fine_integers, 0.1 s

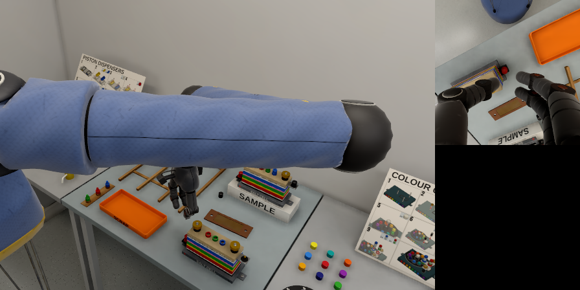R 517 -280 167, 1 3 -100, 50 86 3, 27, tips 0 -25 176, 15 24 178, -15 25 178. Base. Camera -131 -750 948, 72 41 -56, 54 -84 7
51684,-28039,16711,8203,30273,455,2680,0,-2504,17647,1517,2387,17791,-1517,2464,17798,0,0,0

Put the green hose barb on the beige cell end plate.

51110,-22620,16865,6212,30778,464,2380,0,-2604,17647,1517,2386,17891,-1517,2364,17798,3,-1,-2
